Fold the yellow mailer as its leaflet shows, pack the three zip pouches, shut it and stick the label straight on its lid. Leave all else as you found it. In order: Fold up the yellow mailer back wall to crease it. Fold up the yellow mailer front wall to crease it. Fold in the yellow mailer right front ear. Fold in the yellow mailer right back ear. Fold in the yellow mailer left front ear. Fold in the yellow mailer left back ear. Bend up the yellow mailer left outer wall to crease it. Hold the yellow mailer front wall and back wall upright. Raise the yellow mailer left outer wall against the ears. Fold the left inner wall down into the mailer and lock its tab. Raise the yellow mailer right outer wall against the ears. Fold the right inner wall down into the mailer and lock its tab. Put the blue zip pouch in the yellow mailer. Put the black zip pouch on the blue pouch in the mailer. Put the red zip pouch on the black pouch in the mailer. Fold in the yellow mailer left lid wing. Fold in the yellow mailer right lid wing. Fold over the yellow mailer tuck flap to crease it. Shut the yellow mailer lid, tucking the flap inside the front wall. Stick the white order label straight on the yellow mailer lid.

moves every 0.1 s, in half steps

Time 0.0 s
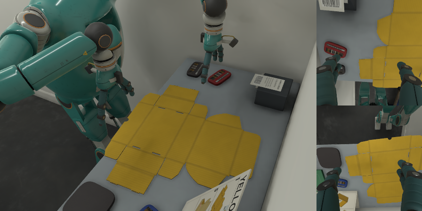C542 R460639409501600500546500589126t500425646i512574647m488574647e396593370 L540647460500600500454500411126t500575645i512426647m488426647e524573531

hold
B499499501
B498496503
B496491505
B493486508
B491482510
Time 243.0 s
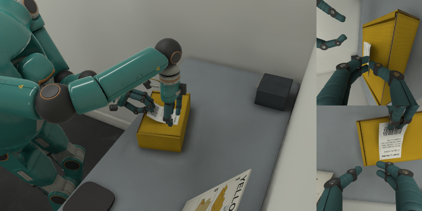C542 R503653409500600502527498596033t500474646i512524646m488524646e439599369 L483665430587545481456589510000t500506644i512494646m488494646e387672490

R509528579501490498500
R504532570
R500536557498496499500
R495542534 Lt500478488i500520490
R489544512500498500500 L500500500
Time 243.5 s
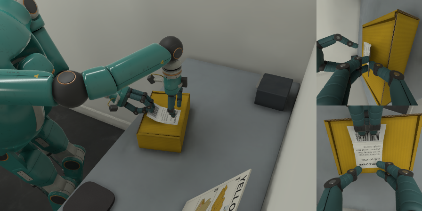C542 R504662426501600501521499598033t500474646i512524646m488524646e440603384 L483665429587545481456589510000t500506644i512494646m488494646e387672490

R490542500e498516493 L500500500
R494534501
R499518502
hold
hold
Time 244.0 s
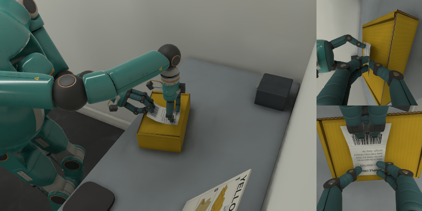C542 R503667426501600501521499598033t500474645i512524646m488524646e440605384 L482665429587545481456589510000t500505644i512494646m488494646e387671490

hold
R498518499
R498520499i500501500
R498522499m500501501
hold
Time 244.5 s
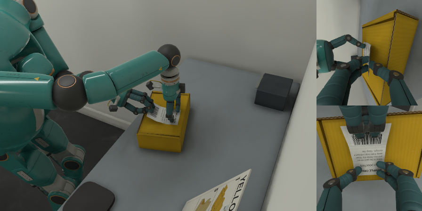C542 R503667426501600501521499598033t500474645i512524646m488524646e440605384 L482665429587545481456589510000t500505644i512494646m488494646e387671490

hold
L503498500t500488494i500511495m500511495
L506496499t500501500i500501500m500501500
L507492500t500502500i500499500m500499500
L508490499t500503500i500497500m500497500
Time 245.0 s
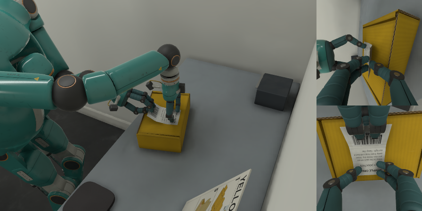C542 R503667426502600501521499598033t500474645i512525646m488524646e440606384 L483664429587545481456589510000t500507645i512493647m488493646e387671490

Ri500501501m500502502 Lt500503500i500496500m500496500
Rt500499502 Lt500508500i500491500m500492500
Lt500510501
Lt500511501m500494500
Lt500508501
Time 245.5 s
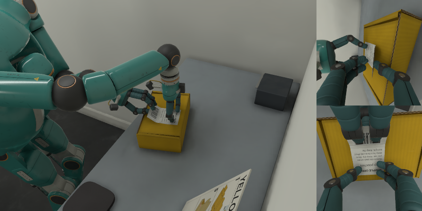C542 R503667426502600501521499598033t500474646i512525647m488524647e440605383 L483663429587545481456589510017t500518645i512485647m488485646e388671489

Lt500506500
Rm500503501
Lt500502500
L504500501t500499500
Rt500499501 L507502500
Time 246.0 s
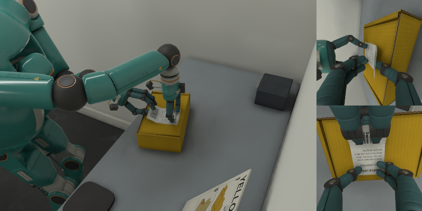C542 R503667426502600501521499598033t500474646i512525647m488524647e440605383 L483663429587545481456589510021t500522645i512484647m488484646e388671489

Ri500500499 Lt500497501
Lt500498501
hold
Rm500504500 Lt500500501
L500502500
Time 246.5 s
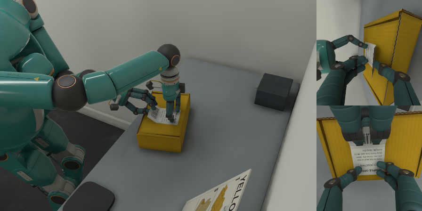C542 R503667426502600501521499598033t500475646i512525646m488525647e440605383 L483663429587545481456589510017t500517645i512484647m488484646e388671489

Rt500499500 L493500502
L486500505
Rt500498501 L484500505
L485498504t500496498
Rt500501500i500499500m500500501
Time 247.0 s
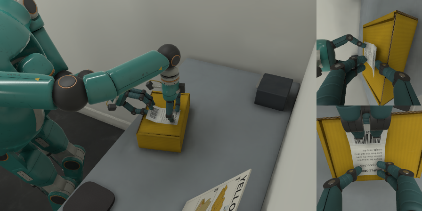C542 R502667426501600501521499598033t500475645i512525646m488525646e440606383 L481664430587545481456589510020t500521647i512484647m488484646e386672490

Rt500505499i500497499m500497500 L490496500499500502500t500495497
Rt500508498i500494499m500494499 Lt500495497
Lt500494497
R500522497 L494496501501500506500t500494497
R500524497t500503500 L496496499502500511500t500494497
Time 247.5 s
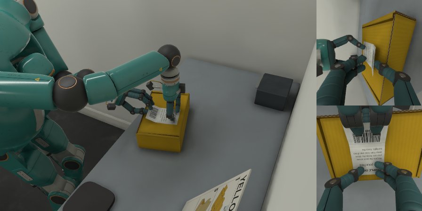C542 R503668427501600502521498598024t500480643i512520645m488522645e440606383 L481664430587546482455589510019t500519646i512484647m488484646e386672490

R498526496t500500501i500500501m500499501 L498496499502500514500
Rt500498501i500502501m500500501 L498498499503500517500
Rt500497502m500501501 L498496499504500518500t500495497
Ri500503501 L498496499504502518500t500497498
Rt500496502m500502501 L503498500503502517500t500501501e525488486
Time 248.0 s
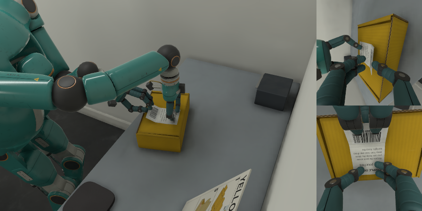C542 R503668427502600502521498598023t500480643i512520645m488522645e440606383 L480663430578560483442580513013t500514643i512484647m488484646e390669485

Ri500504501 L506502499503500517500t500503502e530486492
Rt500495502 L504502498503500512500t500503502
L504500498
L503502500500500503500
Rm500503502
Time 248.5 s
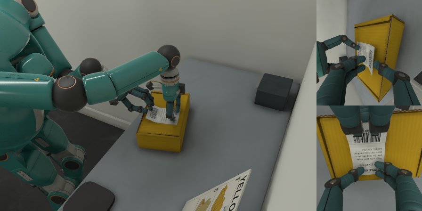C542 R503668427502600502521498598024t500480643i512520645m488522645e440606383 L480664430574566484436575514016t500517645i512484647m488484646e394667483

hold
L494500501
L478500503
L469500522t500502500i500498500m500498500
L472496549e481518533
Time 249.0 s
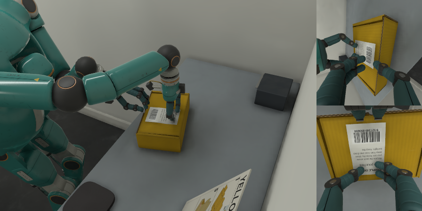C542 R503668427502600502521498598024t500480643i512521645m488521645e440606383 L475663433574565484436576514018t500518645i512483647m488483646e391669485

L484488570t500504500i500496500m500496500e488516543
L499482583e497512545
Rt500495502 L512476588500498500500t500504500i500495500m500495500e507508545
L519476593t500503500
L520472594t500505500i500495500m500495500
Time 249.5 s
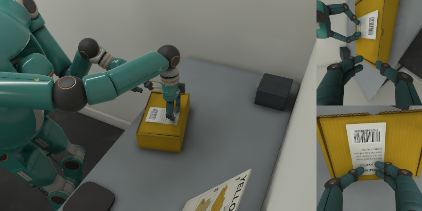C542 R503668427502600502521498598024t500480643i512521645m488521645e440606383 L476657457574565484436576513028t500523645i512478647m488478646e391672497

L522472593503498500500
L517478572
L511490535t500501500
R498526496
hold
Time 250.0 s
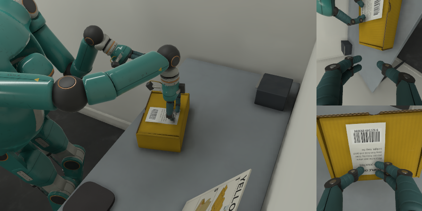C542 R503668427502600502521498598024t500480643i512521645m488521645e440606383 L478653469574565486436576514034t500526645i512475647m488475646e394671504

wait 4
L503504500
hold
hold
hold
R494506495
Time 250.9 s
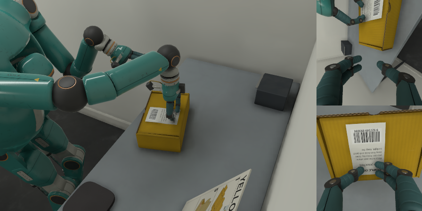C542 R503668427502600502521498598024t500480643i512521645m488521645e440606383 L478653469575565486436576514034t500526645i512475647m488475646e394671504

R485488497
R462486504500498503500t500496502
R443490510t500498501i500502501 L498498499
R454508506
R483520503
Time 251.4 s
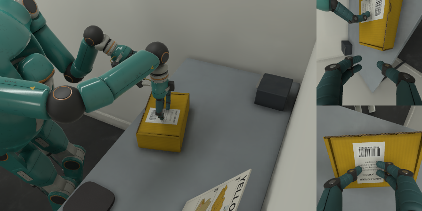C542 R493665428501600502520498598033t500475645i512524647m488524647e439607374 L478653469575565486436576514034t500526645i512475647m488475646e394671503

R497526500
R499524502
R497520500
R498518499m500501500
R498504499 L503504500
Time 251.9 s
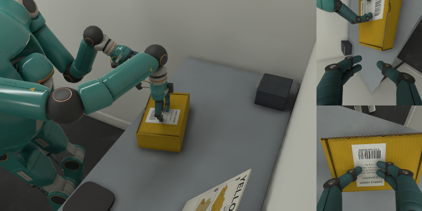C542 R493667428502600502520498598033t500475645i512525647m488524646e439608375 L478653469575565486436576514034t500526645i512475647m488475646e394671504

R492490501t500499501
R464486508
R442488512
R452508507
R479520502t500501500
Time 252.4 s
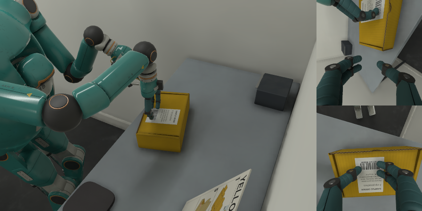C542 R484665429501600502520498598034t500473646i512525647m488525646e437609369 L479653469575565486436576514034t500526645i512475647m488475646e394671503

R493524502e499504502
R496524502
R497520500
R499516502500500503500
R499492502
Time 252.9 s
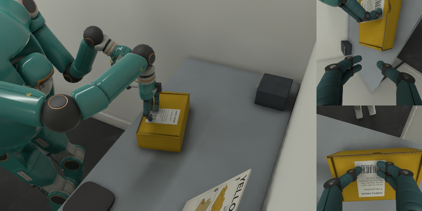C542 R484667430501600501520499598034t500474645i512525647m488525646e437609369 L478653469574565486436576514034t500526645i512475647m488475646e393671504

R497464498
R493448472
R484454444
R478468422
R478470415500500503500
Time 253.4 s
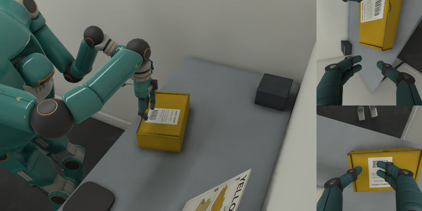C542 R481657419501600502520498598034t500474646i512525647m488525646e435605359 L479653469574565486436576514034t500526645i512475647m488475646e394671504

R476472411
R476474411499500502500
R476472411
R476472411
R475472412499500502500e454472437
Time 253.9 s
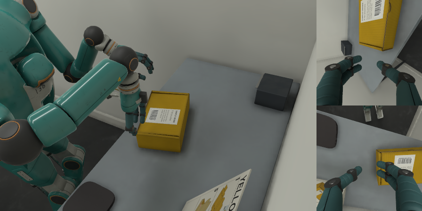C542 R474649395500600502520498598034t500474646i512525647m488525646e424600339 L479653469574565486436576514034t500526645i512475647m488475646e394671504

R477474419
R487484451
R496496482
hold
hold
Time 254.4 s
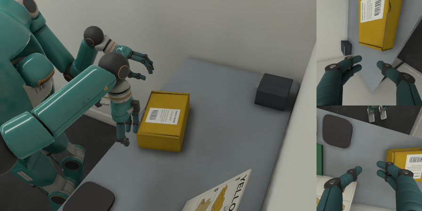C542 R471646384500600501520499598034t500474646i512525647m488525646e418597331 L479653469574565486436576514034t500526645i512475647m488475646e393671504

hold
hold
R500502500
R500504500
hold
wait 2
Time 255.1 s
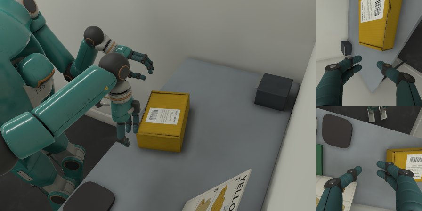C542 R471646384500600501520499598034t500474646i512525647m488525646e418597331 L479653469574565486436576514034t500526645i512475647m488475646e394671504

R491492496t500497500i500502500m500503500 L500486510498500499500t500502500i500498500m500498500
R483482490499500502500t500496500i500503500 L500472520497502498500t500504500i500496500m500496500
R479476487t500495500i500505500m500505500 L502466524498502496500t500505500i500495500m500495500
R479476487i500503500m500503500 L502468524498502496500
R481476486t500495500i500505500m500505500 L502466524498502496500t500505500i500495500m500495500
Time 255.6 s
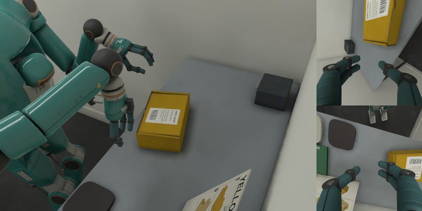C542 R467642381499600500520500598042t500470646i512529647m488529647e415594329 L479647473576563484438578513043t500530645i512471647m488471646e396670505

R479478487t500497500m500503500 L501466523498502496500
R479478487t500495500i500506500m500505500 L500466524496500495500t500505500i500495500m500495500
R479480487m500504500 L501468523498500493500
R489486492 L502482514
L501494506
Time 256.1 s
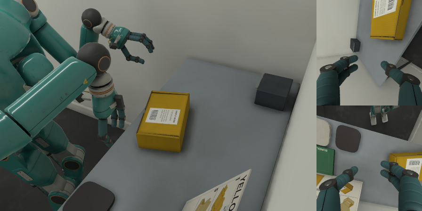C542 R462636378499600500520500598053t500465646i512535647m488534646e411591325 L479638479578559481442581512053t500536645i512466647m488466646e400668508

R500500500
hold
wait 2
L500500500
L497500500
hold
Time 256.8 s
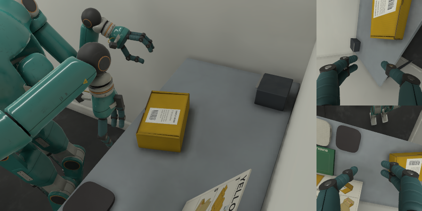C542 R462636378499600500520500598054t500464646i512535647m488535646e411591325 L479638479578559482442581512054t500536645i512465647m488465646e400668508

hold
L500500500
hold
hold
hold
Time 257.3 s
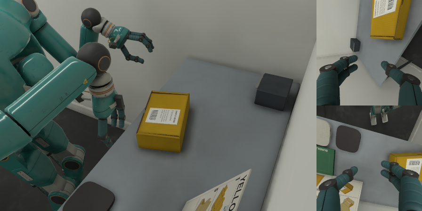C542 R462636378499600500520500598054t500464646i512535647m488535646e411591325 L479638479578559482442580512054t500536645i512465647m488465646e400668508

hold
hold
hold
hold
hold
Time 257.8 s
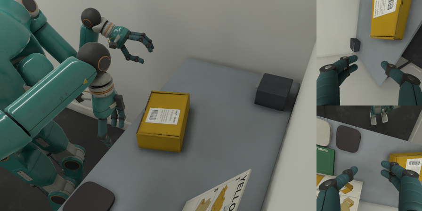C542 R462636378499600500520500598054t500464646i512535647m488535646e411591325 L479638479578559482442581512054t500536645i512465647m488465646e400668508

done
